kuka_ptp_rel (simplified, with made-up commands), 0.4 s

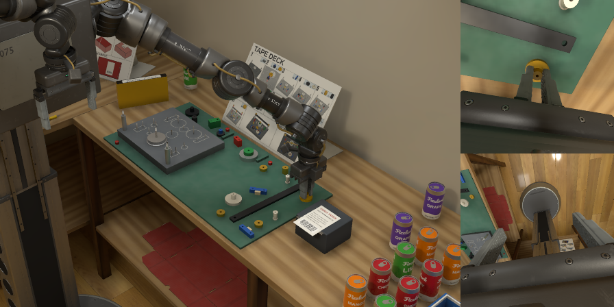R joints 129 6 -86 128 -69 35 -141, 316 -30 534, 0 0 -100, 0 -100 0, 110. L joints 56 39 -116 15 -45 33 81, 476 640 31, 0 0 -100, 9 100 0, 14. Torso joints 928. Base. Camera 1506 -687 1335, -59 57 -57, 70 72 0

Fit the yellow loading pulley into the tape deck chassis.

L: PTP_REL {A1 -0.06, A2 2.41, A3 10.69, A4 2.92, A5 -6.00, A6 -8.62, A7 -7.06}
L: GRIP(0.0)
